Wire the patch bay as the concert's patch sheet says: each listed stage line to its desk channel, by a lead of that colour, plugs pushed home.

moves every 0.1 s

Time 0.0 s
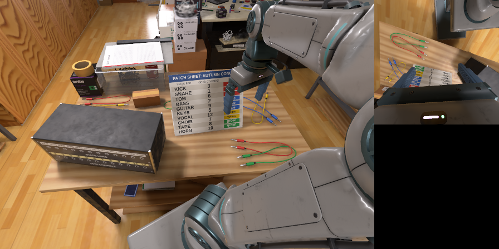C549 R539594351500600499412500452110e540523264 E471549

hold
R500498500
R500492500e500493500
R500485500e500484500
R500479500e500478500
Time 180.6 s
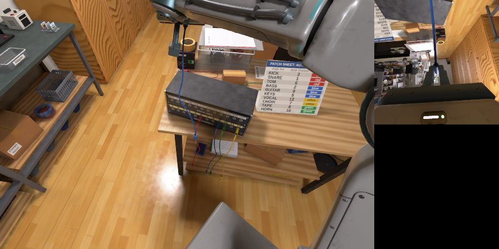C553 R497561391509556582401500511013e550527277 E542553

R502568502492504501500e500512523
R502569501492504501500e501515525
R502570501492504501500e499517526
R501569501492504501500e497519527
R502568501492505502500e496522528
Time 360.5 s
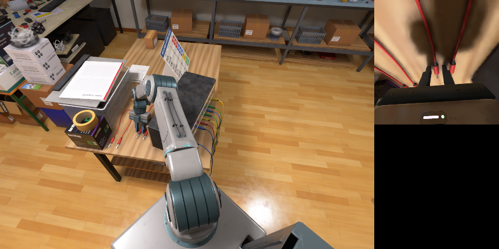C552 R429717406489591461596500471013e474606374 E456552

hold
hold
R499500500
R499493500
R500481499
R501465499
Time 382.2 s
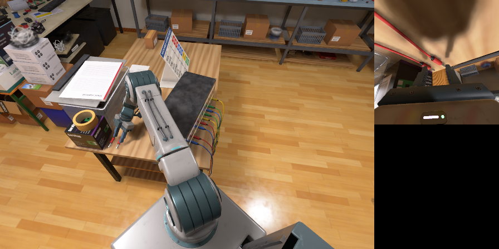C552 R403711390458579455573500432046e460598367 E456552

R504504500500501500494
R504504500500501500500
R504504500
R504504501500501500500
R503505501
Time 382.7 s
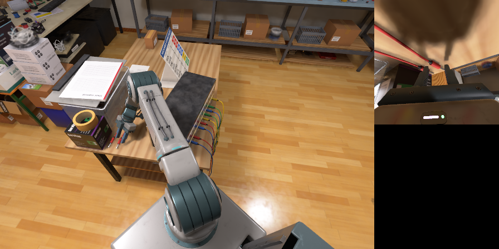C552 R405713390457579456572500431040e461599368 E456552

R502506500500501500500
R500506500
R500505500
R500505500
R499505498
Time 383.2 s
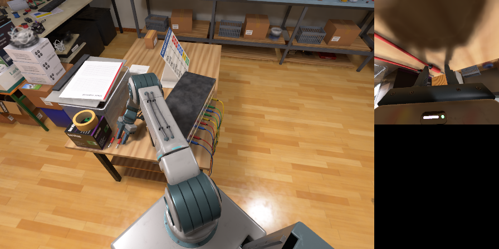C552 R405716390457579456572500430040e461601369 E456552

R500499500
R501498501
hold
hold
hold
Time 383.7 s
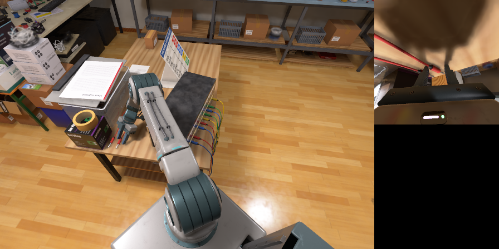C552 R405715390457579456572500430040e461601369 E456552

hold
R501501500
R500502500500500500460
R500502500
hold
hold
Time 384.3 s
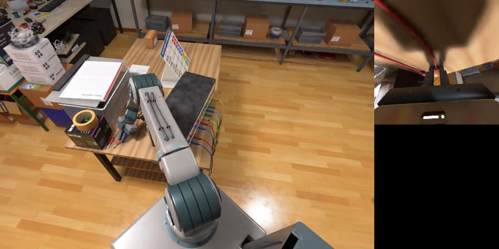C552 R405716390457579456572500430013e461602369 E456552

R500499500
R500491500
R500480500
R500466500
R500455500
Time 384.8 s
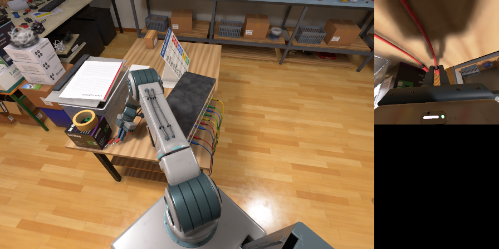C552 R405710390457579456571500430013e462595368 E456552

R500449500
R500448499
R500449499e502463487
R500449500
R500449499
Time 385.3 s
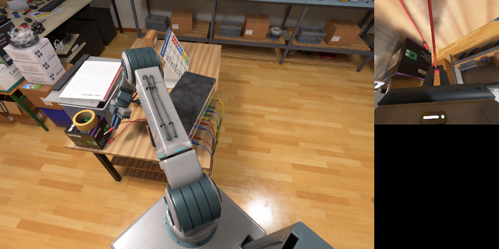C552 R405681390457579457571500430013e465573362 E456552

R500449499
R500450500
R500453500
R500470500
hold
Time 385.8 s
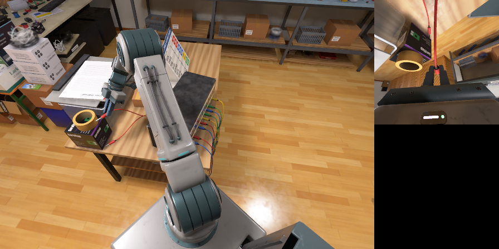C552 R405657391457579457571500430013e468559355 E456552

R500500500
hold
hold
hold
hold
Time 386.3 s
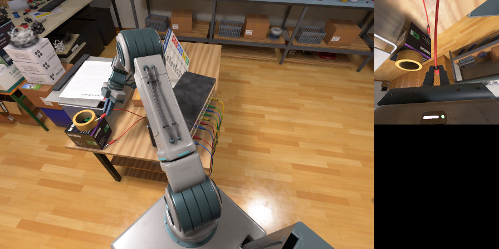C552 R405657390457579456572500430013e468559355 E456552

hold
hold
R499496501500502500500
R498491501500505499500
R496482502501509499500
R494475503502512498500
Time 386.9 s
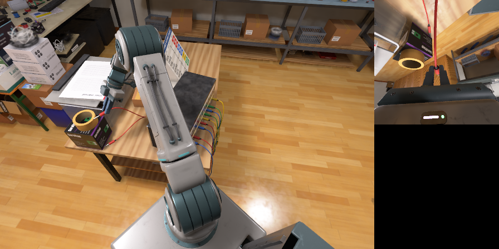C552 R404654391455580460566500425013e469556353 E456552

R493469504502515497500e498475478
R492467504502517497500
R492464504502519497500
R492462505502520496500
R490455506502523495500
